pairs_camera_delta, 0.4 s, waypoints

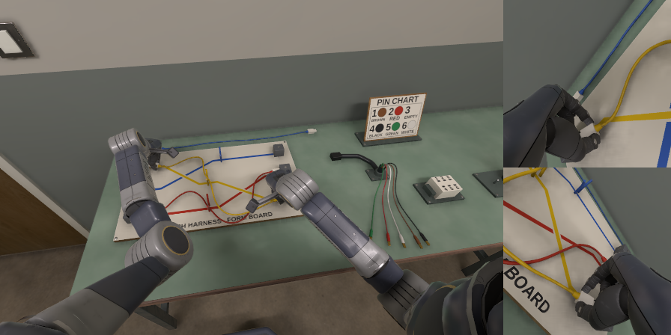R 83 91 727, 19 58 79, -35 -72 61, 5, tips 15 32 124, 16 59 125, 7 45 63, -10 43 56, -22 42 51. L -335 -13 819, -20 63 75, -1 77 -64, 5, tips 17 -32 124, 17 -59 126, 7 -45 62, -10 -43 56, -22 -42 51. Base. Head -9 49. Camera 641, 0 -66 -75

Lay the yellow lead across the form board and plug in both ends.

R: position x=+5 y=+2 z=+0 rotation rx=-0.4 ry=-0.2 rz=+2.2 grip=-5 thumb thumb_x=+2 thumb_y=+17 thumb_z=-6 index index_x=+3 index_y=-16 index_z=-6 middle middle_x=+0 middle_y=+0 middle_z=+0 ring ring_x=+0 ring_y=+0 ring_z=+0 little little_x=+1 little_y=+0 little_z=+0 | L: position x=-3 y=+4 z=-2 rotation rx=+0.0 ry=+0.5 rz=-1.7 grip=-5 thumb thumb_x=+1 thumb_y=-17 thumb_z=-6 index index_x=+2 index_y=+18 index_z=-7 middle middle_x=+0 middle_y=+0 middle_z=+0 ring ring_x=+0 ring_y=+0 ring_z=+0 little little_x=+0 little_y=+0 little_z=+0 | base forward=+0 left=+0 turn_left=+0.0 | head pan=-0.1 tilt=+0.0
